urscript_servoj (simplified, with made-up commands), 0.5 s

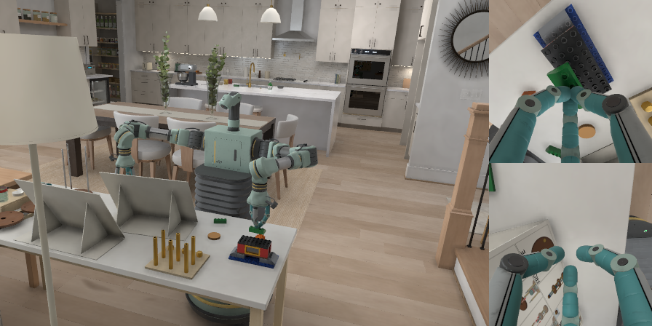R joints 111 71 -103 109 -120 115 32, 423 -413 148, 0 0 -100, -84 54 0, 18, tips 0 -17 147, 15 8 147, -15 8 147. L joints 108 48 -107 82 -112 106 -1, 553 348 149, 0 1 -100, 100 2 0, 0, tips 0 8 147, 6 -4 147, -5 -3 147. Torso joints 205. Base. Camera 1873 795 833, -89 -35 -29, -38 92 5
right: servoj([1.9302, 1.2444, -1.8000, 1.8993, -2.0985, 2.0098, 0.5507])
right: rq_move(223)
right: set_thumb([0.000, -0.017, 0.147])
right: set_index([0.015, 0.008, 0.147])
right: set_middle([-0.015, 0.008, 0.147])
left: servoj([1.8803, 0.8425, -1.8729, 1.4336, -1.9572, 1.8565, -0.0171])
left: rq_move(255)
left: set_thumb([0.000, 0.008, 0.147])
left: set_index([0.006, -0.004, 0.147])
left: set_middle([-0.005, -0.003, 0.147])
set_torso([0.205])
set_base([0.000, 0.000, 0.0000])

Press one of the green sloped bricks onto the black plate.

right: servoj([1.9325, 1.2487, -1.7991, 1.9054, -2.0996, 2.0107, 0.5528])
left: servoj([1.8827, 0.8455, -1.8727, 1.4402, -1.9584, 1.8574, -0.0139])
left: rq_move(254)
left: set_thumb([0.000, -0.002, 0.142])
left: set_index([-0.007, 0.003, 0.139])
left: set_middle([0.008, 0.005, 0.139])
set_base([0.026, -0.017, 0.0705])
